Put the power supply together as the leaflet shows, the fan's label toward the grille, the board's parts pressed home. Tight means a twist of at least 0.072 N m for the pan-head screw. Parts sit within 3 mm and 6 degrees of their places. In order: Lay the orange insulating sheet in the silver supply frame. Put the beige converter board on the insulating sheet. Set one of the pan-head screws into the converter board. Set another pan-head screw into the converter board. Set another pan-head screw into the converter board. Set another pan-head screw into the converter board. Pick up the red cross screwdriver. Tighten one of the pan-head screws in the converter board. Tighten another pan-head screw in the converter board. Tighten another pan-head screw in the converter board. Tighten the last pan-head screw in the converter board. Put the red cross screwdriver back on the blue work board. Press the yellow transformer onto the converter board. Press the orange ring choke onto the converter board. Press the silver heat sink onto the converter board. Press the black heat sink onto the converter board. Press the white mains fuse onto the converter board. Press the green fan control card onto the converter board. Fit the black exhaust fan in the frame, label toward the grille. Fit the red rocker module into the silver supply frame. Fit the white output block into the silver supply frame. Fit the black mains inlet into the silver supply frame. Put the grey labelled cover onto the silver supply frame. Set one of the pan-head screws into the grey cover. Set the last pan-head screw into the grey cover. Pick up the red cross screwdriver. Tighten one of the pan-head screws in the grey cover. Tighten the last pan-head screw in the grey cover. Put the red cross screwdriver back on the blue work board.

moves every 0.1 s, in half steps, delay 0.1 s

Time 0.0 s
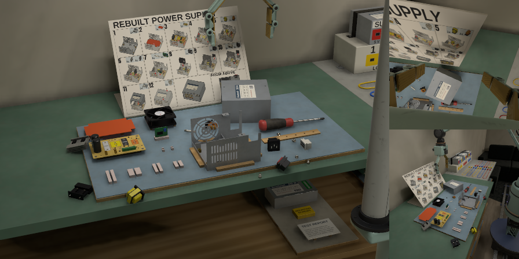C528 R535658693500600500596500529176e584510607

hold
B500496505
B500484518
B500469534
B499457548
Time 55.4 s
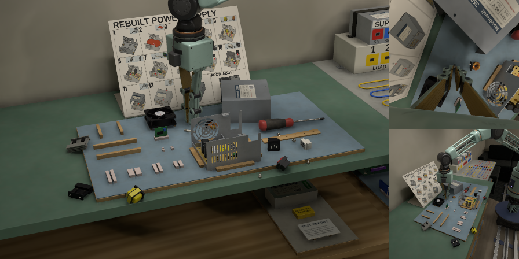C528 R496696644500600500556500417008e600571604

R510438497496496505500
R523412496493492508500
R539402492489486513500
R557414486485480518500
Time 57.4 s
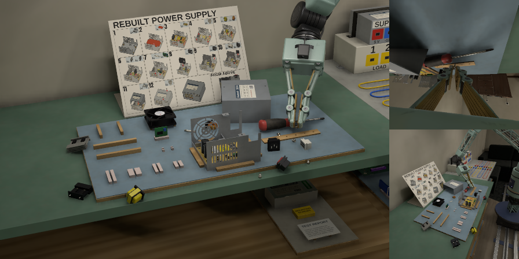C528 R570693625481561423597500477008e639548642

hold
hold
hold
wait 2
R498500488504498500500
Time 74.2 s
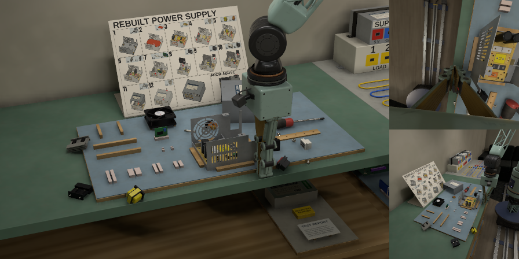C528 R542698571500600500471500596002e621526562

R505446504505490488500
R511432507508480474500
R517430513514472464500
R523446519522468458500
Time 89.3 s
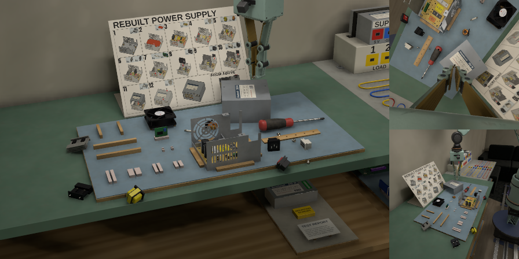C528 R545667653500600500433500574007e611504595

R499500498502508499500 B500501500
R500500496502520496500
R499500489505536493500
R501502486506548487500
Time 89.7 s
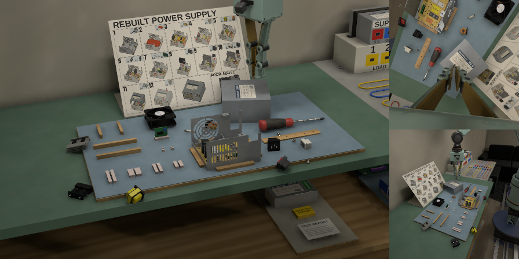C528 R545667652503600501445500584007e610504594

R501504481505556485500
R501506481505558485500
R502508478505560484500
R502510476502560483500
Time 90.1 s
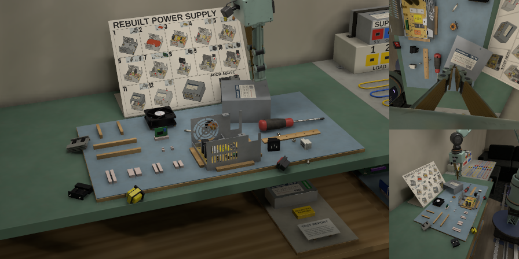C528 R545668648514599502486500599007e604507593

R500512475500560484500
R501512474498560485500
R501512474494560485500
R502512471492560486500
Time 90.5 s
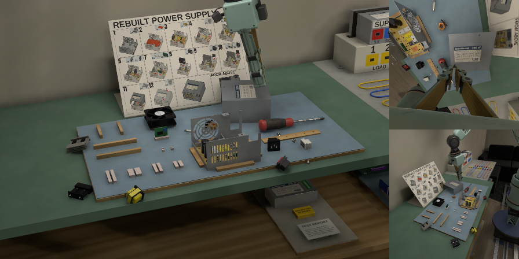C528 R545670642525597492532500595007e597512595

R500514472492560486500
R500514472490560487500
R499516473487560489500
R499514470485560490500
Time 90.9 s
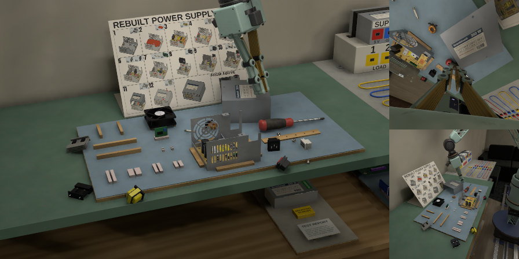C528 R545673636526593474571499571007e594518602

R499514470486560492500
R499516473484560493500
R498516471484560495500
R498518471483562498500
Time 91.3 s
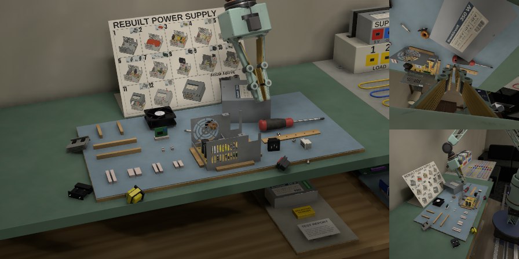C528 R545676630516588456595499533007e596522610

R499514470482562501500
R497516474483562503500
R497516474483562503500
R496516472482562505500
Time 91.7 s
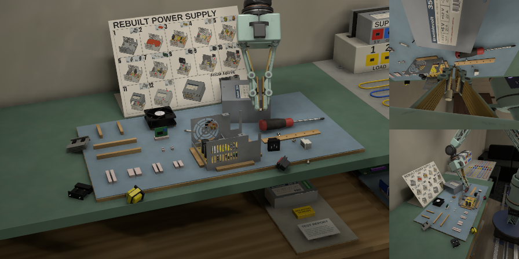C528 R544680623493582443599499487007e603521616

R494516473484562509500
R494516473486560508500
R495516475487558510500
R494518478490556510500
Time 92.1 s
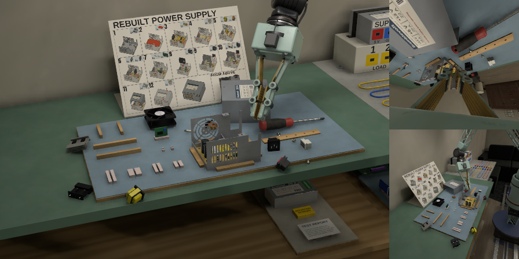C528 R542684617463574444583500445007e611518619

R494516481492552509500
R495514482492548509500
R494514485492546509500
R493514483494544510500
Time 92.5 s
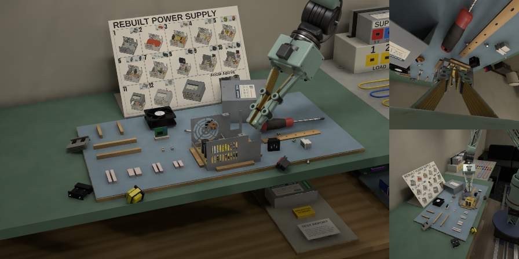C528 R541687613439567458557500418007e614518621

R491516484496540509500
R493514488498536508500
R493510492498528505500
R495506496498518504500
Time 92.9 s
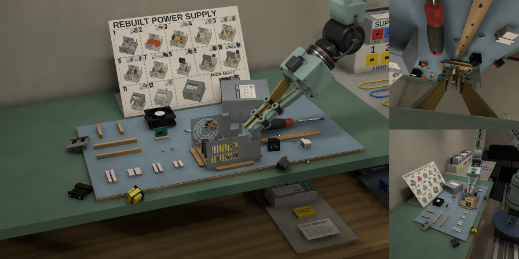C528 R539690610426562475532500405007e610520621

hold
R500502500
hold
R500500500500500500500
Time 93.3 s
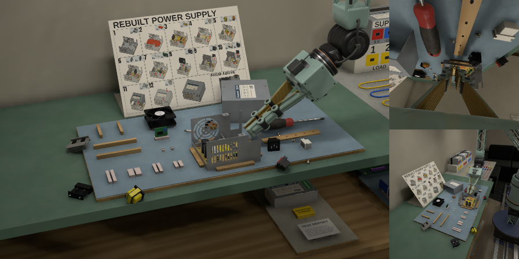C528 R538690610425561477529500404007e609521621

hold
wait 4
R503500501
hold
hold
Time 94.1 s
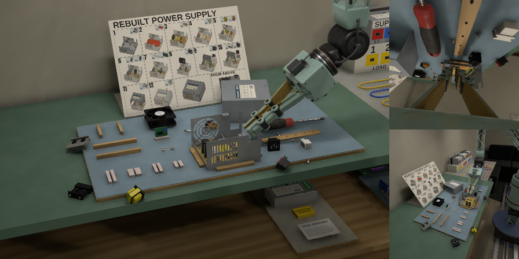C528 R539690610425561477529500404007e609521621

hold
hold
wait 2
R481502495497502499500
R467504491
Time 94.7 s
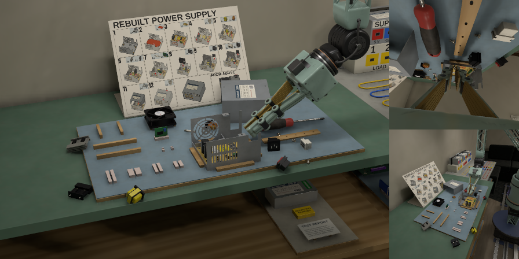C528 R538690610425561477529499404007e608521621

R470506492497500499500
R486504496
R495504498
R496504498
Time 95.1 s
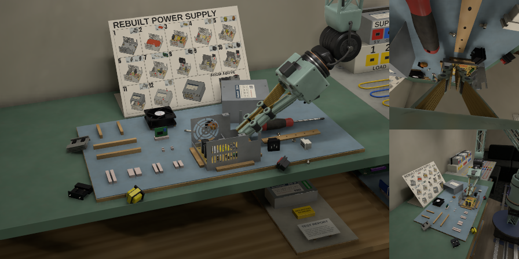C528 R533692608425561476529497404007e605522620

R497504499
R497504499
R497504499
R497502499
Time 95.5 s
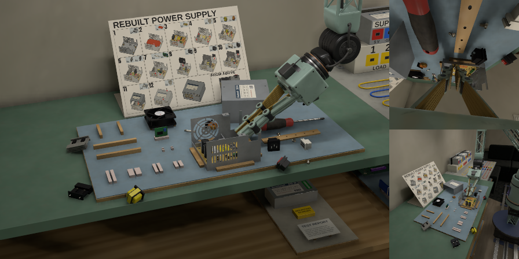C528 R533692608425561476529497404007e604523620

R497502499498500505500
R500502500497500511500
R504504502495500516500
R505506502493500520500
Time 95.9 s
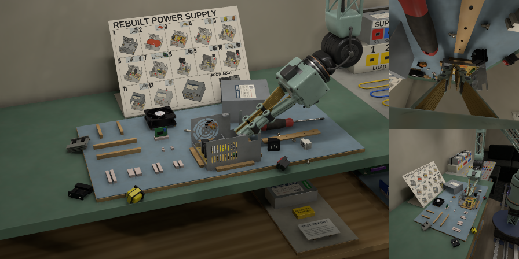C528 R533693608421555475529498404007e603528625

R505506502492500523500
R505506502492500523500
R505506502494500522500
R505506502495500519500
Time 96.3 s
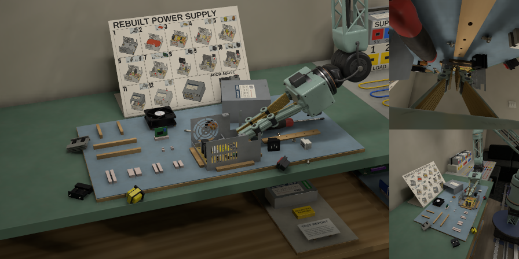C528 R534694609413541473529498404007e602541638

R504504502495500512500
hold
hold
R500500500
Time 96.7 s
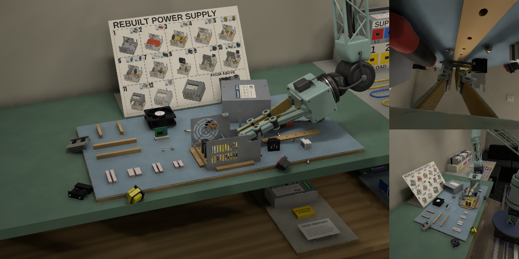C528 R534694609411536472529497404007e602546643

hold
R500500500500500500506
hold
hold
R500500500
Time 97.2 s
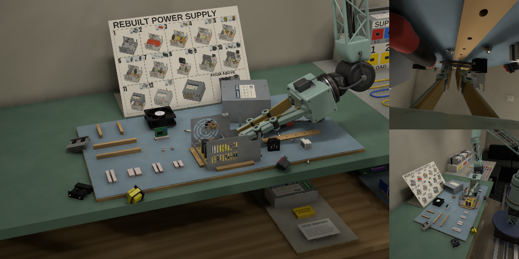C528 R534694609411536472529497404014e602546643

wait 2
R503498501
R505496502
R514494504
R522490506
R536484511500496500500
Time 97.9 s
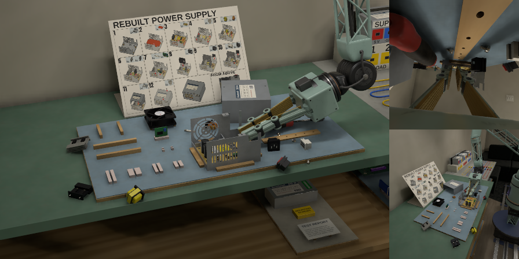C528 R536693609411536472529498404014e605545644

R545480514502488496500
R535482512505470488500
R518486508506454483500
R512494509511448480500
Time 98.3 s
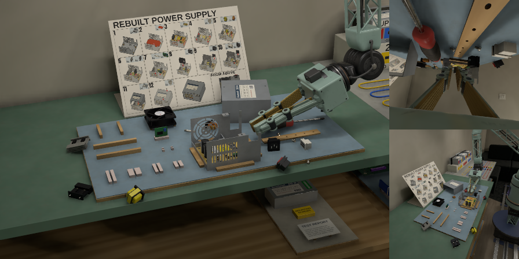C528 R544689612418541461542498409014e616535642

R515496510514446480503
R516496512517446481500
R517498513520444482500
R516498512521442484500
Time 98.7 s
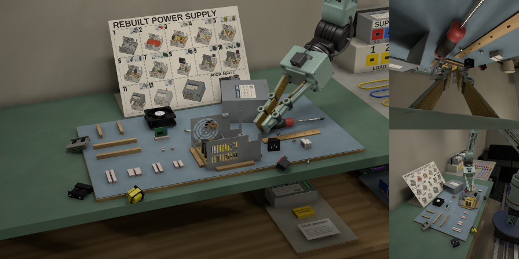C528 R548688614445555438574499433017e614529635

R516502512523442484500
R517504513525442488500
R517504513526444492500
R515506514525444495500
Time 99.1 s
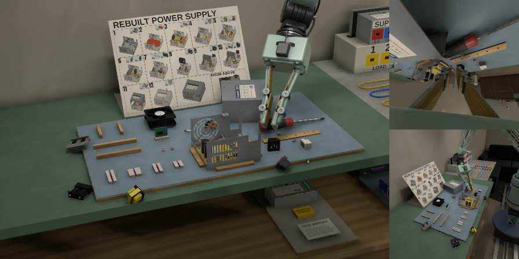C528 R551688617479570432595500470017e606527627

R515506510526442497500
R512508509526442497500
R512510509525446500500
R508510507520456503500
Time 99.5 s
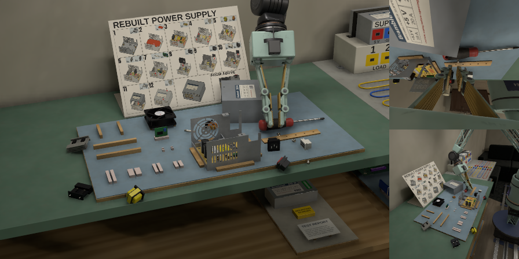C528 R555690620506582443599501512017e598525617

R506506503514468501500
R503504501509482500500
R500502500
hold
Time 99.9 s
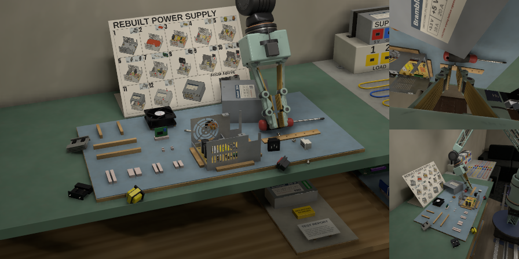C528 R556691621516587453595500531017e596524613

hold
hold
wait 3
R502506495
R504514491500498500500
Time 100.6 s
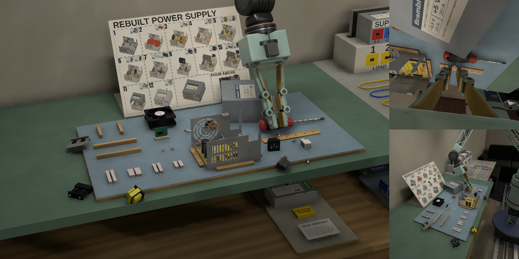C528 R556691621516587453595500531017e595524613

R505520488
R505520488500498500500
R502514492
R502508495
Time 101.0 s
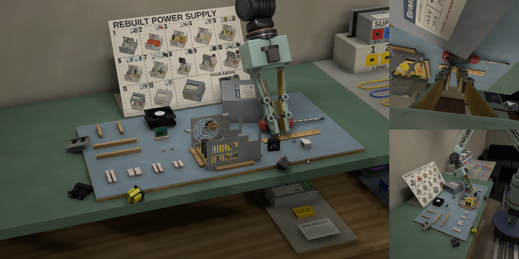C528 R557695619516587453595500533017e593526613

R502504499
R502504499500498500490
hold
hold
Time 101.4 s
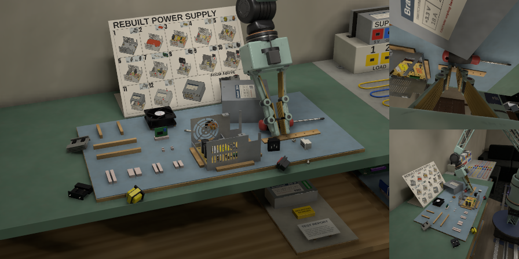C528 R557696618516587453594500533013e593526613

hold
hold
R502502499500500500497
hold
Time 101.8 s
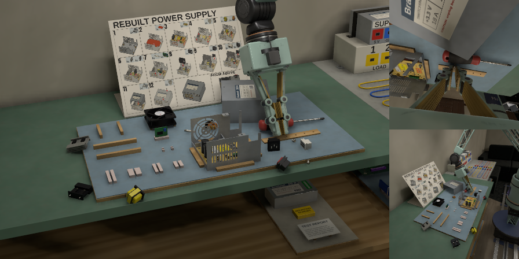C528 R557696618516587453594500534008e593525613

hold
R501498502
R502490503
R512474498
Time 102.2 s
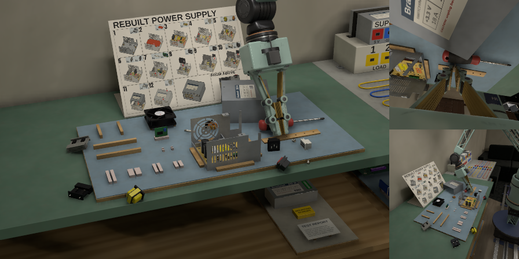C528 R557695619516587453594500533008e594525613

R531462489
R565464472
R595476457
R607496449
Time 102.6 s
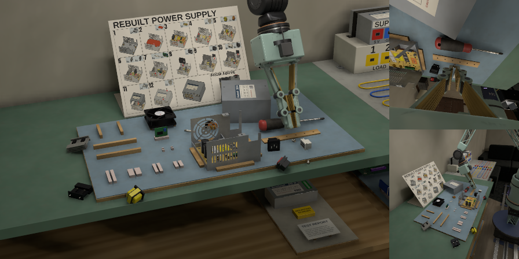C528 R570688613516587454594501533008e603515608

R600516453
R569534468
R535540485
R513530495
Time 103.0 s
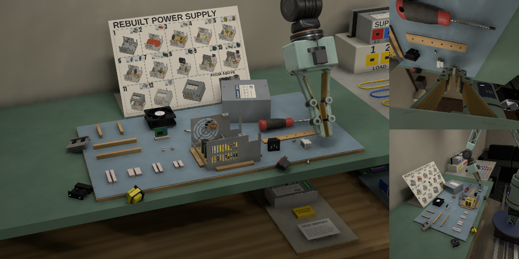C528 R586694606515587453594501533008e608513610

R503512498
hold
R498502501
hold
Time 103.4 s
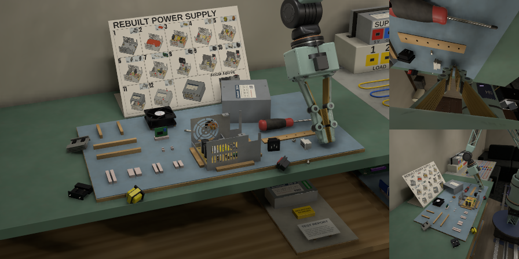C528 R586696606516587453594500533008e607515610

hold
R500500500500500500508
hold
hold
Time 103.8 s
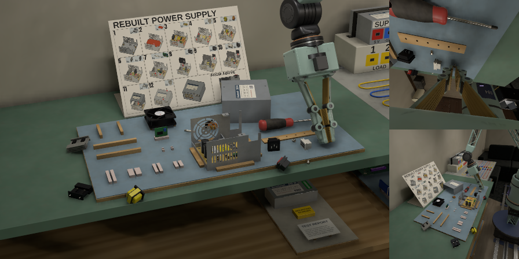C528 R586696606517587453594500534016e606515610

hold
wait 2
R499498503
R498492505
R497478511
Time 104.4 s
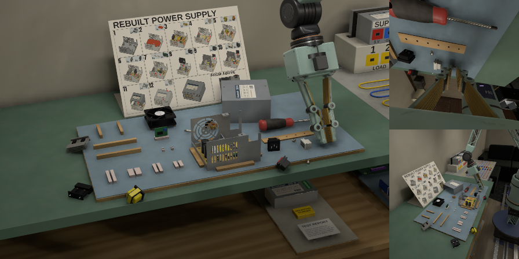C528 R586695606517587453594500534016e607514610

R495466515
R496460509
R499462503
R500476500
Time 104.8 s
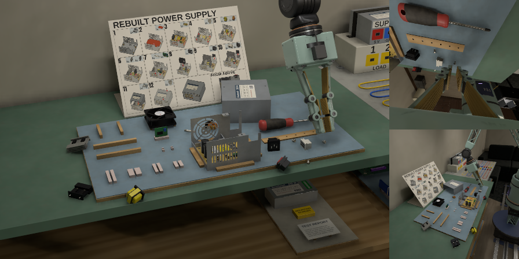C528 R585687608516587453594500533016e611510607

hold
R500500500
hold
R500500500 B500499500
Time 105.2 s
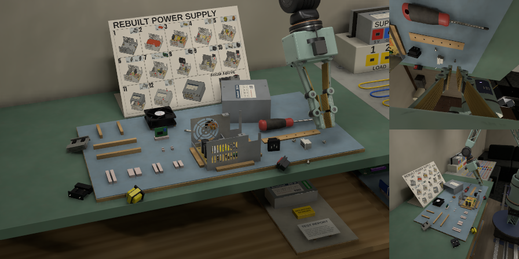C528 R586686608516587453594500534016e612509606

B500494504
B500485513
B500473523
B499462532
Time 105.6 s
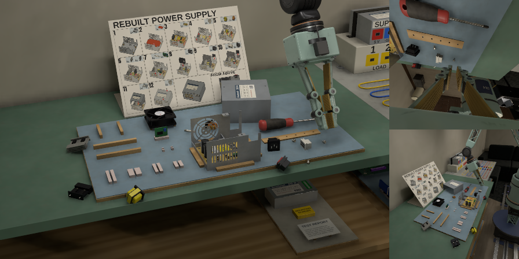C528 R588686606519587454593500537016e614510605

B498453539
B497446546
B494441550
B491438552
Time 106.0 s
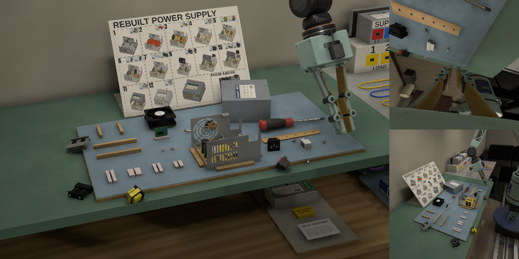C528 R601686599525587457587500549016e626510601

B489438553
B487440553
B485443550
B484448546
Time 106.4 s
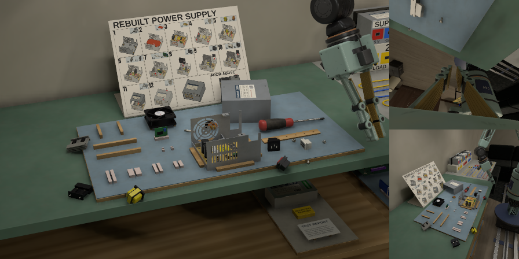C528 R618686588531587462578500563016e643510594

B485456540
B487466532
B489475523
B493485514
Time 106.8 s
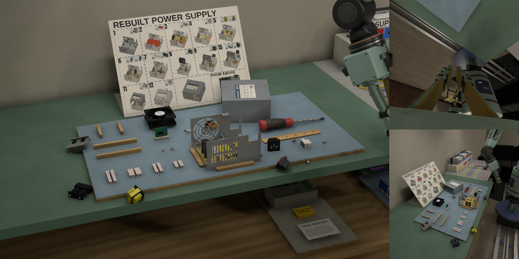C528 R631686580535587465571500570016e655509589

hold
hold
hold
hold
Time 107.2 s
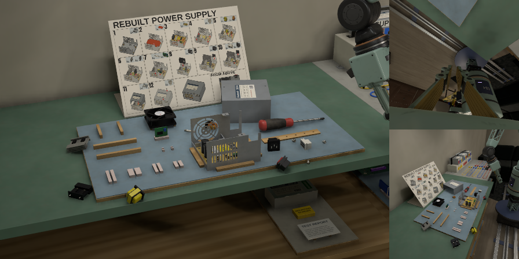C528 R632686580535587465571500571016e656509589

hold
R488502507501502502500
R473502513505506504500
R449504527509512508500
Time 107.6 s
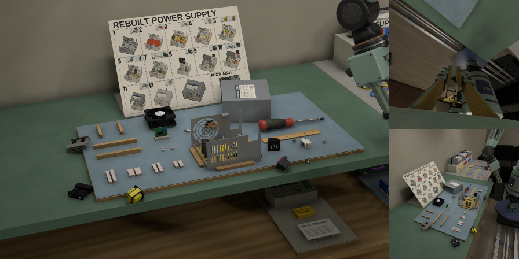C528 R629686581533588465572500569016e656510590

R429506538514516513500
R412508548521520516500
R406506549524524518500
R401506549528528521500
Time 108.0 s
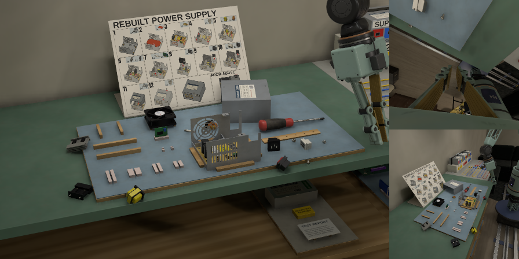C528 R611688591520594473582499558016e656510590

R404508550532530521500
R409512547534528520500
R421514543533526518500
R445514529527520515500
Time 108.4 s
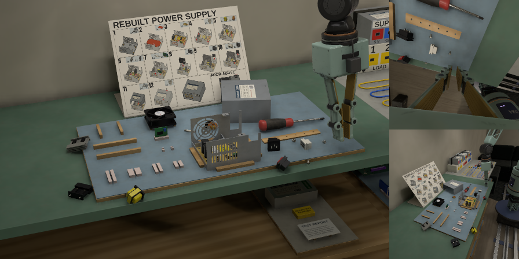C528 R592690601505600492592498539016e654510586

R469510515518514511500
R485506506
R496502500505502504500
hold
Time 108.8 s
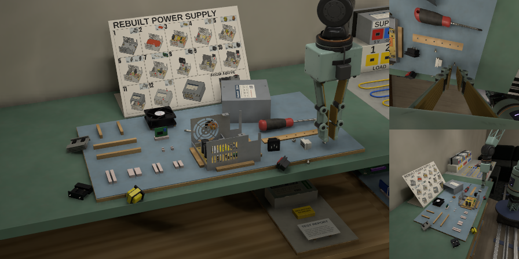C528 R587692603500600500594500533016e652511583

hold
hold
hold
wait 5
R498508501
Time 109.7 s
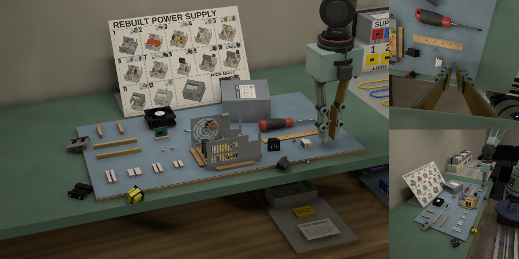C528 R588691603500600500594500533016e653510583

R497516502500502500500
R497524502500504500500
R499524503500504500500
R499518503
